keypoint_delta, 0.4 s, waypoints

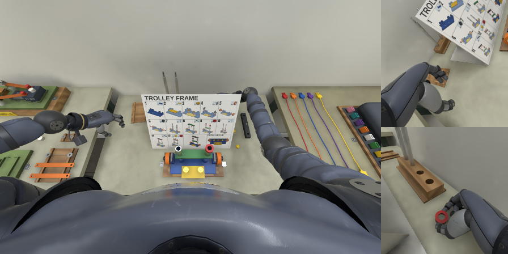R 151 677 482, -44 86 -25, -50 0 87, 16, tips 16 24 124, 15 66 125, 7 43 72, -10 40 65, -21 39 58. L -350 548 266, 0 100 0, -65 0 -76, 50, tips 15 -14 125, 24 -79 125, 7 -80 125, -10 -40 66, -22 -39 60. Base. Head 0 63. Camera 691, 0 89 45, 100 0 0

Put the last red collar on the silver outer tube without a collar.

R500479500492500514507500488t499506499i501495499m500500495r500500496l501500496 L500500500497500497503500504t500500500i500499500m500500500r500500500l500500500 B500500500
